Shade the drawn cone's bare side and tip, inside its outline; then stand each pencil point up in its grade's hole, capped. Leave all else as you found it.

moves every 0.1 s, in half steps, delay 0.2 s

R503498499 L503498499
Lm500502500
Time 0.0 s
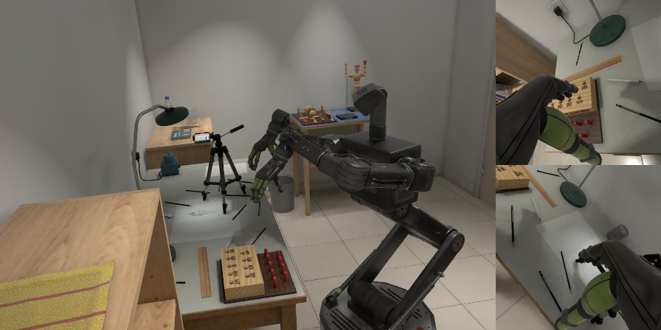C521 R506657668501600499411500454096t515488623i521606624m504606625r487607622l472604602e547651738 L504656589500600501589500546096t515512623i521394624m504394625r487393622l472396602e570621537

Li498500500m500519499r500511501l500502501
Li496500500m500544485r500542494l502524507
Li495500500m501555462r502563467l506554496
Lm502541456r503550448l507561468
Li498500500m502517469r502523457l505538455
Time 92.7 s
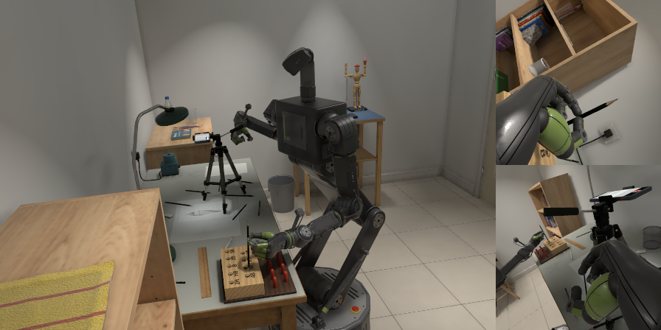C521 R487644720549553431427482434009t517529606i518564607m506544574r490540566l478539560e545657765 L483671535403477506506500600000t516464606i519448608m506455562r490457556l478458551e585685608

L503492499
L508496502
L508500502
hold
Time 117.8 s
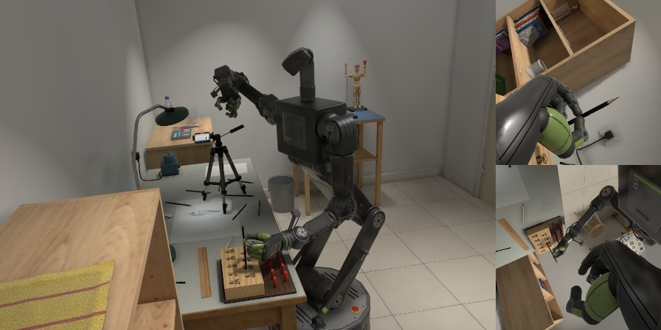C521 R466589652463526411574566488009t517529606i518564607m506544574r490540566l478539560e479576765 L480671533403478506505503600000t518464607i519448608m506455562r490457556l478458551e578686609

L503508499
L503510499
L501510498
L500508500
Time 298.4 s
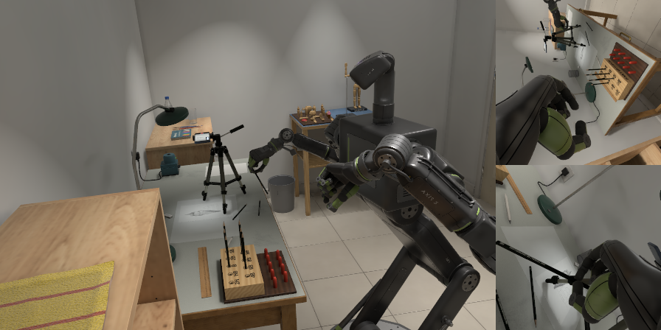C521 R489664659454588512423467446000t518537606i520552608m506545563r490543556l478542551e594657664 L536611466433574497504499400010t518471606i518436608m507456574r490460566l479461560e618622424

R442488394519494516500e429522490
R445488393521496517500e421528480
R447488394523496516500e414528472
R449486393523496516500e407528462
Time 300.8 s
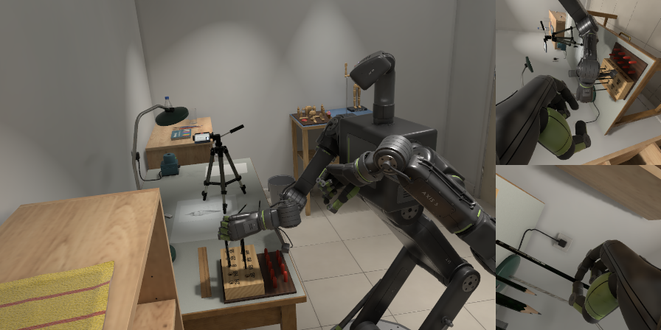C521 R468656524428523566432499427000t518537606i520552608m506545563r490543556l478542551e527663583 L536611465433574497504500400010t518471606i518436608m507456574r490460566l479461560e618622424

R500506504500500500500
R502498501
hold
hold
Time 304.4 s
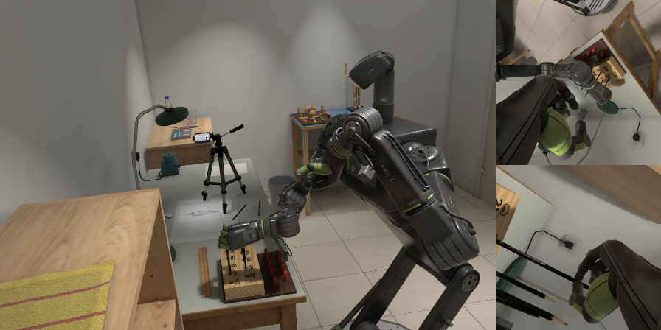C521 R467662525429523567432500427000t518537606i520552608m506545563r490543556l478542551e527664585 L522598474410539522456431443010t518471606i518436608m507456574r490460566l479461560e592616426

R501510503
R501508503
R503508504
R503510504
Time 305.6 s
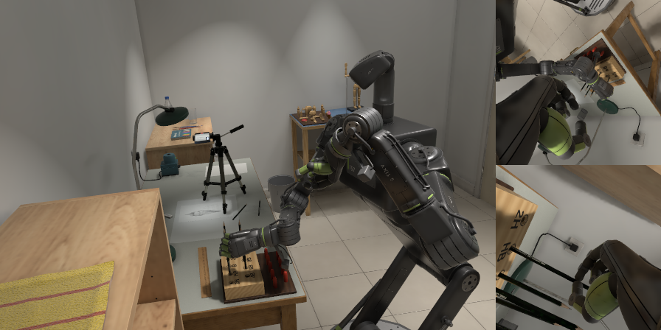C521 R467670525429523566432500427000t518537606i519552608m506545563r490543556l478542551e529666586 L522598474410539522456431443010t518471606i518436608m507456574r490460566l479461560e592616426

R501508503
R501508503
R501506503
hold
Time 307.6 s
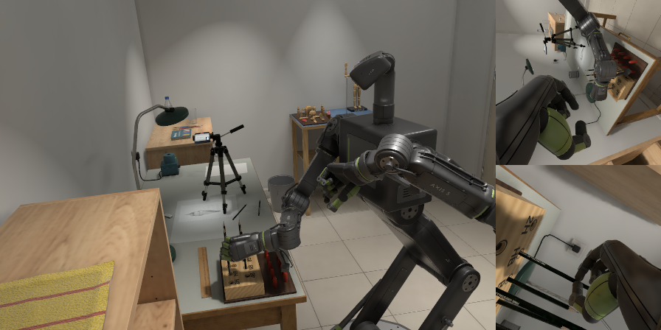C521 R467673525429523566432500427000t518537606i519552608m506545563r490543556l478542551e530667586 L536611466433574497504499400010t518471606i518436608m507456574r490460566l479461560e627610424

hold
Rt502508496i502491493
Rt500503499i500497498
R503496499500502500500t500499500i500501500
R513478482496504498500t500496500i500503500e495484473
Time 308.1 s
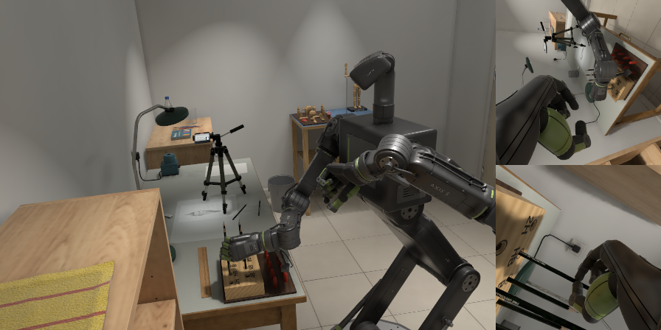C521 R467673525429523566432500427000t518537606i519552608m506545563r490543556l478542551e530667586 L536611466433574497504499400010t518471606i518436608m507456574r490460566l479461560e628609424

R519454469490508493500t500494501i500505500e480466459
R509422495481516484500t500491500i499512500m500499505r500499502l500498504e457448470
R491404538472522475500t500496500i499510500m500500506r500498506l500499503e441442498
R475418579471522473500i499506500m500500506r500499504l501498506e447460532
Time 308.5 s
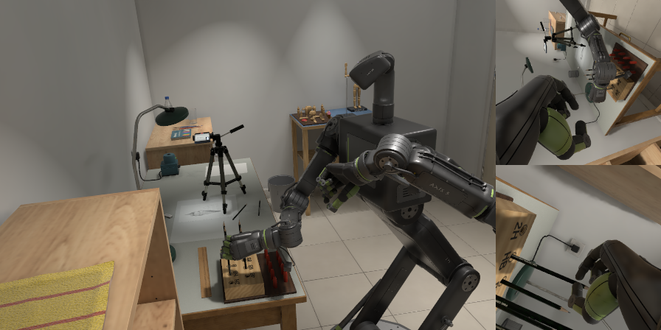C521 R469667521433530568429500430003t517532607i519556608m506544563r490543556l478542551e525660580 L536611466433574497504499400010t518471606i518436608m507456574r490460566l479461560e628609424

R469450605475516474500m500500506l501500503e465488559
R470484619480508477500m500499505r500500502l500500503
R474506618483504481500l500500502
R483524618485502486500r500500502e519534594
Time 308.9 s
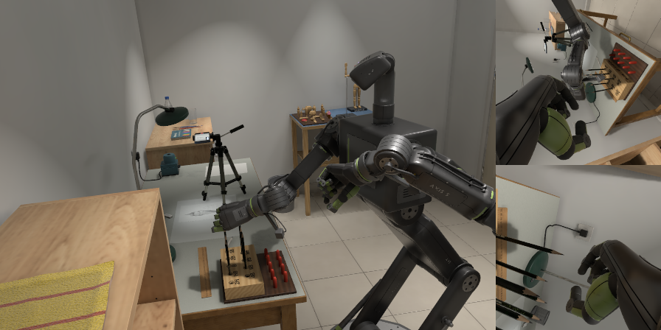C521 R464654538450555567420502440010t517529607i518565608m506544572r490541561l479540556e517657592 L536611466433574497504499400010t518471606i518436608m507456574r490460566l479461560e627610424

R493532616486500489500r500500502
R502538616485500490500r500500502l501500501
R509540615483500490500r500500502
R519540613482502491500
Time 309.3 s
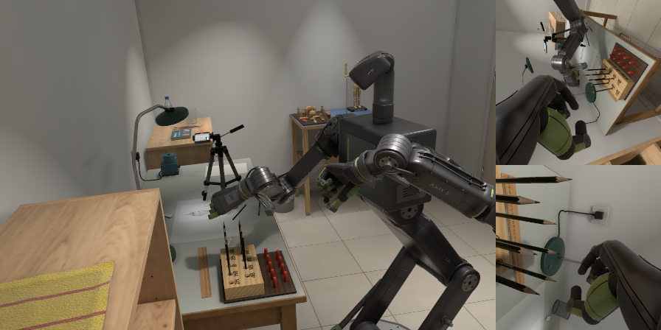C521 R461660564458568560420503440009t518529607i518565608m506543574r490541564l478540558e523664615 L536611466433574497504499400010t518471606i518436608m507456574r490460566l479461560e628609424

R528538613481506493500r500499501l500499501
R535536612478508494500r500499501
R538536609476508495500
R543534609476510495500
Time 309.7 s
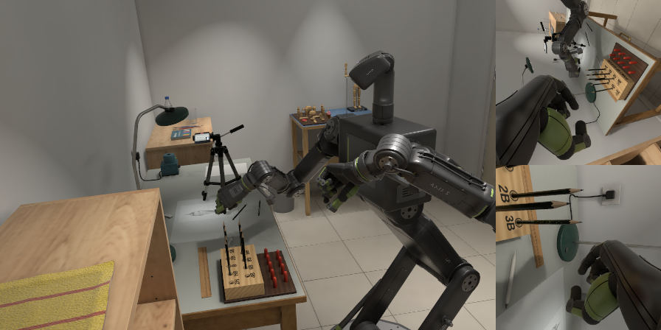C521 R466670588464578551419500442009t518529607i518565608m506543574r490541565l479539559e538667639 L536611466433574497504499400010t518471606i518436608m507456574r490460566l479461560e628609424

R545534608476512495500
R546534607474514494500e618480572
R546534607474516494500e623482553 L502498501
R544534608472518493500e621482534
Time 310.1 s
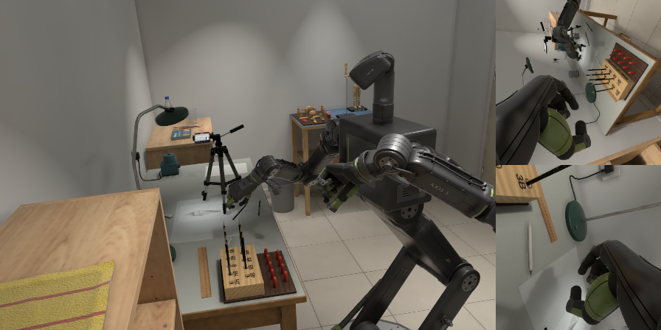C521 R476678612470588537414492449009t518529607i518565608m506543574r490540566l479539560e563663659 L536611466433574497504499400010t518471606i518436608m507456574r490460566l479461560e628609424

R543532609472518493500e613482519
R539532612472520493500
R536534615472524493500
R530534617471526491500
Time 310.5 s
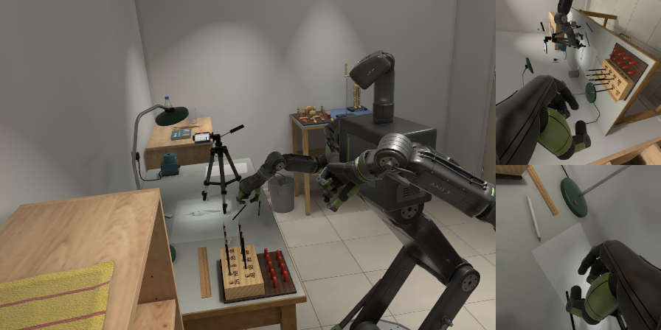C521 R485685632477595523409488462009t518529607i518565608m506543574r490540566l479539560e582660663 L536611466433574497504499400010t518471606i518436608m507456574r490460566l479461560e628609424

R526534617471526491500
R520534616471528491500
R518536611472528489500
R512536599475526488500
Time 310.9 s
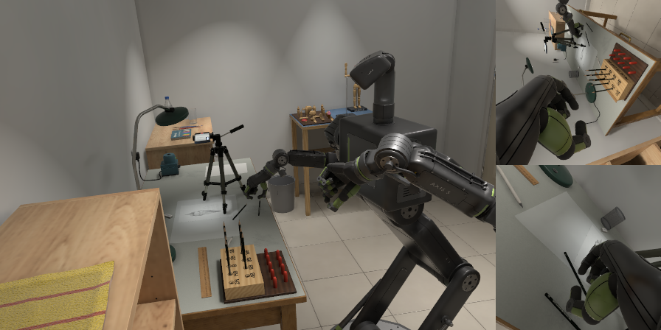C521 R493693657486599505402487482009t518529607i518565608m506543574r490540566l479539560e596656664 L536611466433574497504499400010t518471606i518436608m507456574r490460566l479461560e628609424

R507538583478522490500
R502536556486516493500
R501534534493510497500
R500520513
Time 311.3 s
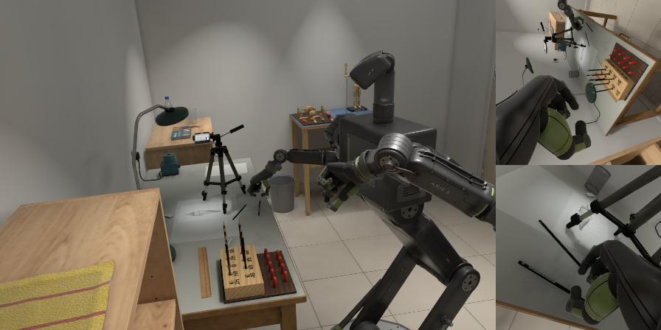C521 R497703680493599486400494505009t518529607i518565608m506543574r490540566l479539560e594655666 L536611466433574497504499400010t518471606i518436608m507456574r490460566l479461560e628609424

R499506502
hold
hold
hold
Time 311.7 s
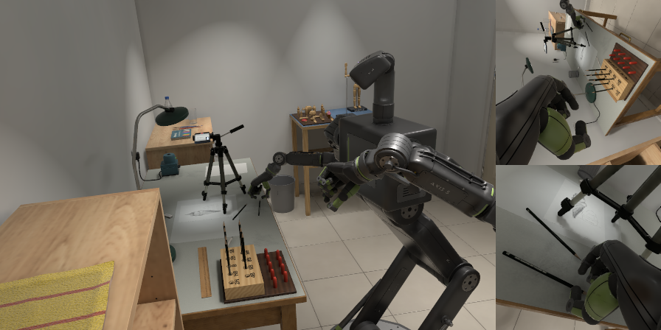C521 R497707683494599484400495508009t518529607i518565608m506543574r490540566l479539560e593656666 L536611466433574497504499400010t518471606i518436608m507456574r490460566l479461560e628609424

hold
R499500497
R500500496
hold
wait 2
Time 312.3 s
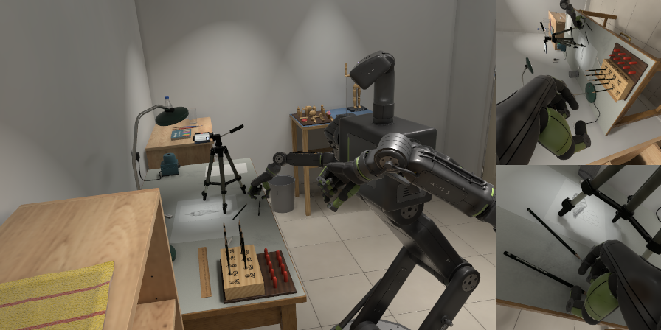C521 R497707682494599484400495508009t518529607i518565608m506543574r490540566l479539560e593656665 L536611466433574497504499400010t518471606i518436608m507456574r490460566l479461560e628609424

R500500500
R498504504
R497508505
R497508505
R497508505
R497508505
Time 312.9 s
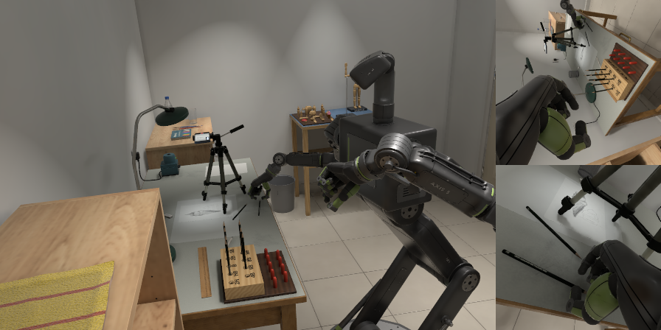C521 R497708683494599484400495508009t518529607i518565608m506543574r490540566l479539560e593656665 L536611466433574497504499400010t518471606i518436608m507456574r490460566l479461560e628609424

R498508504
R500508500
R500508500
R500508500
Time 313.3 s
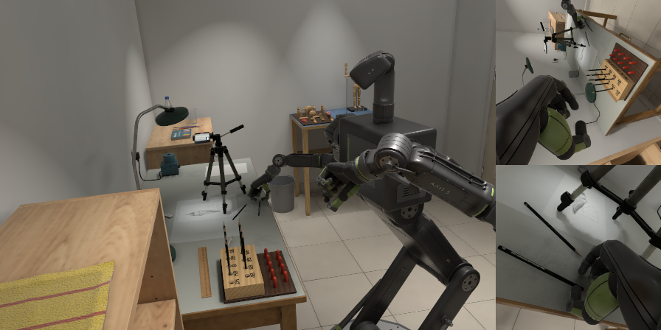C521 R497710684494599484400495508009t518529607i518565608m506543574r490540566l479539560e592657665 L536611466433574497504499400010t518471606i518436608m507456574r490460566l479461560e628609424

R500508500
R500510500
R498510499
R499508497
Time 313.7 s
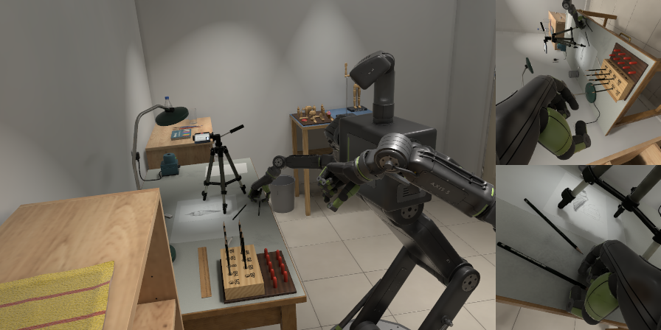C521 R497712684494599484400495508009t518529607i518565608m506543574r490540566l479539560e591658665 L536611466433574497504499400010t518471606i518436608m507456574r490460566l479461560e628609424

R500498500
R500498500
hold
hold
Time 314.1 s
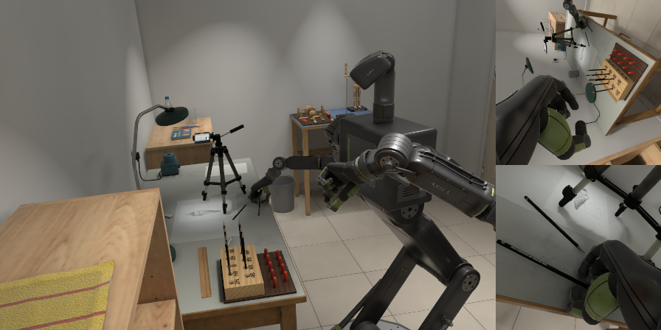C521 R497713684494599484400495508009t517530606i518565608m506543574r490540566l479539560e591658664 L536611466433574497504499400010t518471606i518436608m507456574r490460566l479461560e628609424

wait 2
Rt500502500i500497500
Rt500505500i500495500
Ri500495500
Ri501495500
Ri501495500
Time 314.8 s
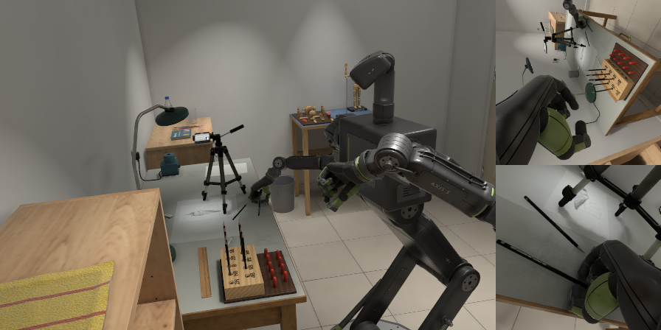C521 R497713684494599484400495508003t517533606i518561608m506543574r490540566l479539560e591658664 L536611466433574497504499400010t518471606i518436608m507456574r490460566l479461560e628609424

Rt500501500i501495500
Rt500502500i500495500
Rt500503500i500495499
Rt500503500
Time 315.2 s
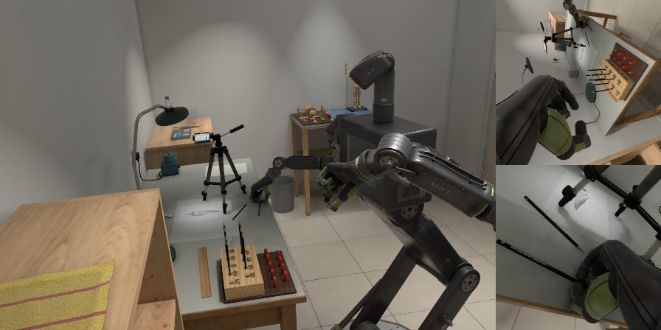C521 R497713684494599484400495508000t517535606i519555608m506543574r490540566l479539560e591658664 L536611466433574497504499400010t518471606i518436608m507456574r490460566l479461560e628609424

Rt500499500i500499500
R501500498t500501498i500497498
R501502498t501503497i501496497m500500498r500500497l501501498
Rt501503498m500500497l501500497
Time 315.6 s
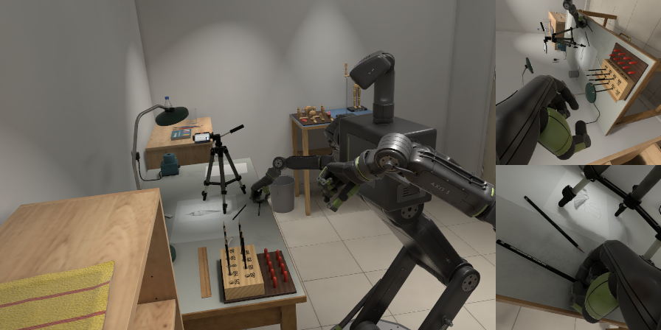C521 R497713684494599484400495508000t517536606i519553608m506543574r490540566l479539560e591658664 L536611466433574497504499400010t518471606i518436608m507456574r490460566l479461560e628609424

R498502499t501504499i501495498m500500497r500500497l501500497
R498502499m500500497r500500497l500500497
Rt500505498i501495497m500500497r500500497
R500504500t500506498i501494497m500500497r500500497l500500498
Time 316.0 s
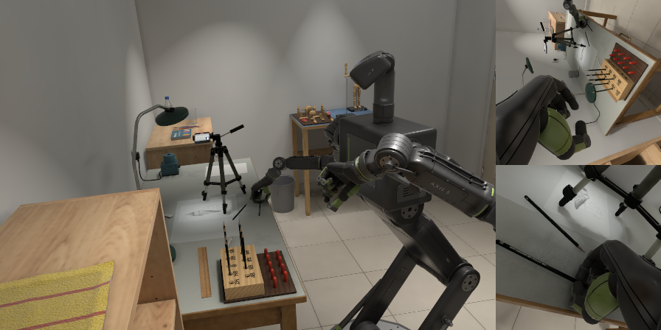C521 R497714684494599484400495508000t518536606i519552608m507543570r490540562l479539556e591658664 L536611466433574497504499400010t518471606i518436608m507456574r490460566l479461560e628609424

Rm500500497r500500497l501501498
hold
Rm500500497r500501498l500501498
hold
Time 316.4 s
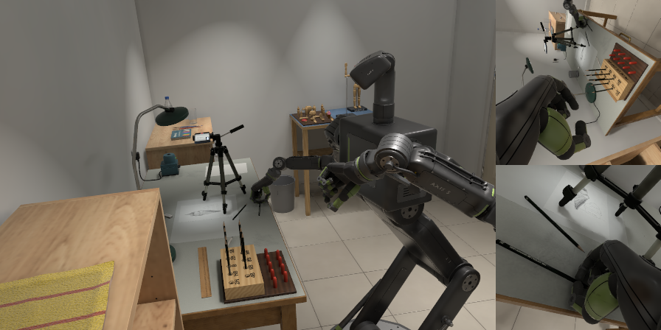C521 R497714684494599484400495508000t518536606i519552608m507543567r490540559l479540554e591658664 L536611466433574497504499400010t518471606i518436608m507456574r490460566l479461560e628609424

Rt501506497m500501498l500501498
R500500500t501510495i502491494r499501499l500501499
R500494500i502490494m500501499
R498486499t501512494i502489493m500501499r500501499
R499478497r500501499
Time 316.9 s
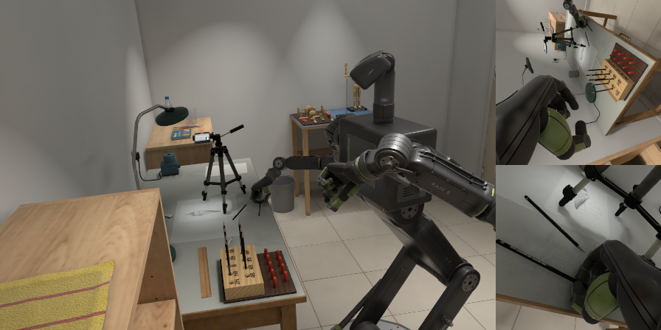C521 R497714684494599484400495508000t518536606i519552608m507544564r490541557l479541552e591658664 L536611466433574497504499400010t518471606i518436608m507456574r490460566l479461560e628609424

R498470486498496499500
R498458468496490498500r500501499l500501499
R495456437495478497500
R491464404493466497500
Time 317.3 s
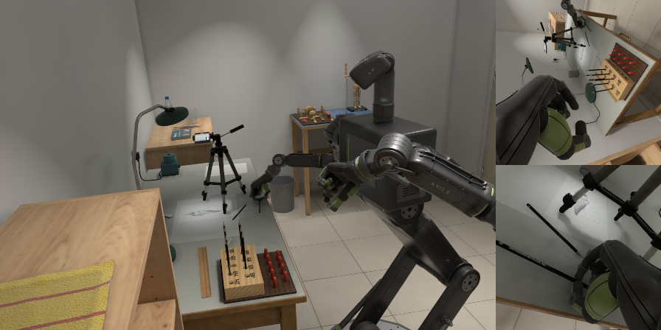C521 R497707681495598483400496505000t518537606i520552608m507545563r490542556l478542551e592656666 L536611466433574497504499400010t518471606i518436608m507456574r490460566l479461560e628609424

R488474386493460497500
R487478379493458497500
R488480377495458497500
R487480376496458498500
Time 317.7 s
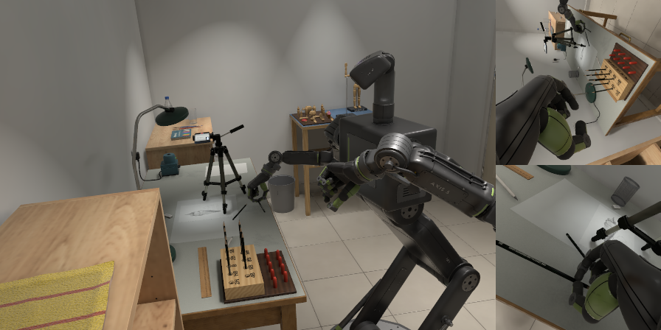C521 R494701658503597478403498477000t518537606i520552608m507545563r490543556l478542551e589654668 L536611466433574497504499400010t518471606i518436608m507456574r490460566l479461560e628609424

R487476379500460500500
R487470380503462504500
R486460382505466509500
R487450385507470512500
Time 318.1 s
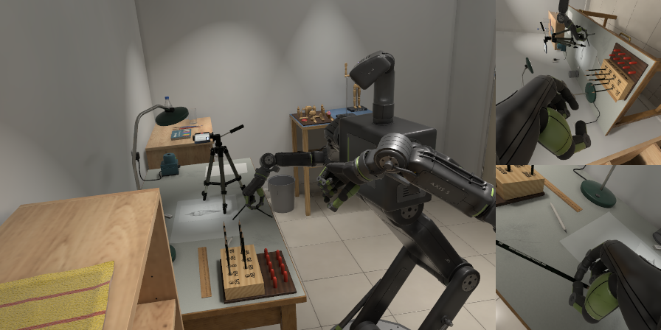C521 R492696634509597479413498452000t518537606i520552608m507545563r490543556l478542551e581654669 L536611466433574497504499400010t518471606i518436608m507456574r490460566l479461560e628609424

R487442389513474515500
R489434395515478519500
R492428396517482524500t502511494i502488491
R493426399518486527500e416494477
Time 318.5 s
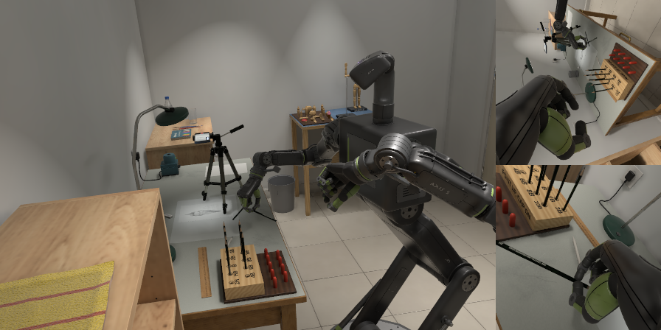C521 R488683607501600490428494431000t518537606i520552608m507545563r490543556l478542551e563650671 L536611466433574497504499400010t518471606i518436608m507456574r490460566l479461560e628609424

R496428398516490526500e407510458
R499432395516492526500e399522434
R504442391516494526500e398532407
R505448387515496525500e403534384
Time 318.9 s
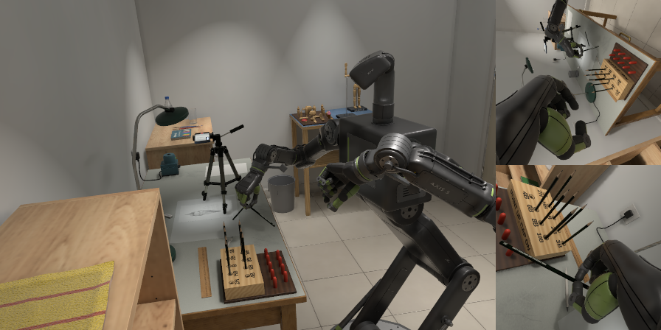C521 R486669587485599502435491425000t518537606i519552608m507545563r490543556l478542551e549650666 L536611466433574497504499400010t518471606i518436608m507456574r490460566l479461560e628609424

R506458381516496526500
R508466377517496528500
R504472376522498533500
R498478375528498538500
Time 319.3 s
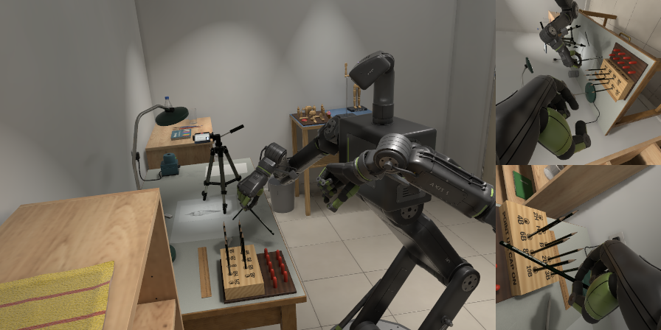C521 R486658562466593514439489421000t518537606i519552608m507545563r490543556l478542551e527657642 L536611466433574497504499400010t518471606i518436608m507456574r490460566l479461560e628609424

R490484378535498543500
R482490380539500548500
R474500392543500549500
R466510404543498549500
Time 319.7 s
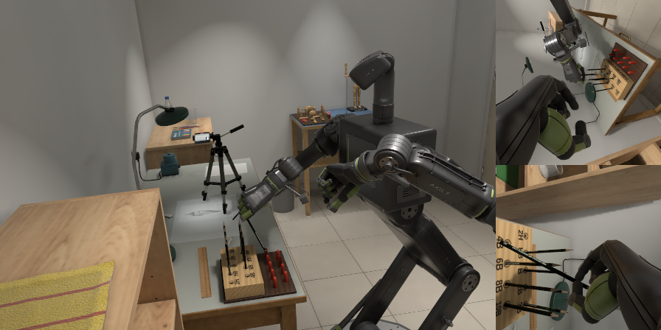C521 R483653531438569536443492418000t518537606i519552608m507545563r490543556l478542551e512652602 L536611466433574497504499400010t518471606i518436608m507456574r490460566l479461560e628609424

R457524424540498546500
R450538447535500539500e504480446
R454546476524500525500
R462546500510498511500
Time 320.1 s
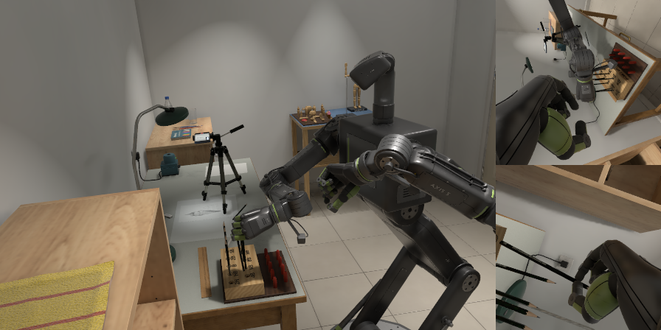C521 R474656514420531552445498417000t518537606i519552608m507545563r490543556l478542551e512646584 L536611466433574497504499400010t518471606i518436608m507456574r490460566l479461560e628609424

R480534510504498502500
hold
R500502504
hold
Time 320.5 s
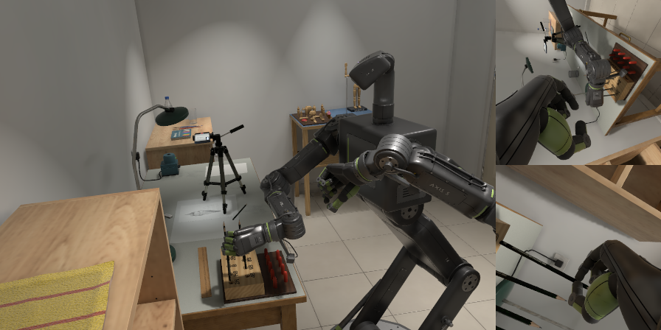C521 R469662513419523553445500417000t518537606i519552608m507545563r490543556l478542551e512647584 L536611466433574497504499400010t518471606i518436608m507456574r490460566l479461560e628609424

hold
hold
hold
R502496505
hold
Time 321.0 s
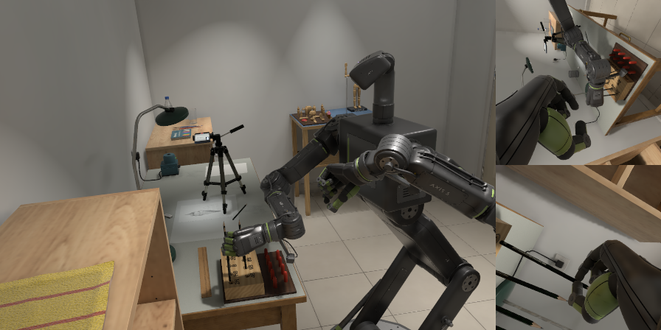C521 R469663513419524553445500416000t518537606i519552608m507545563r490543556l478542551e512647585 L536611466433574497504499400010t518471606i518436608m507456574r490460566l479461560e628609424

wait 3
R504498502
R506496501
R507496499
R504500500
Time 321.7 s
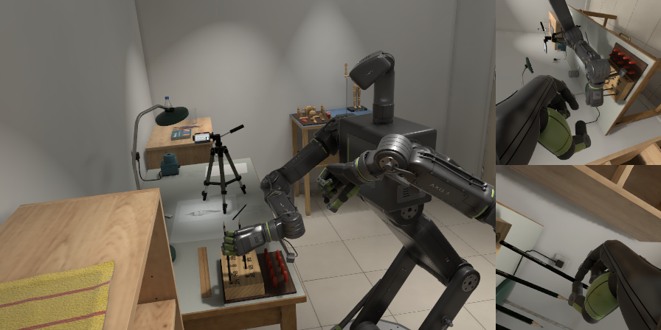C521 R469662514419524553445500416000t518537606i519552608m507545563r490543556l478542551e512647585 L536611466433574497504499400010t518471606i518436608m507456574r490460566l479461560e628609424

R504504502
R502508501
R501510503
R501510503
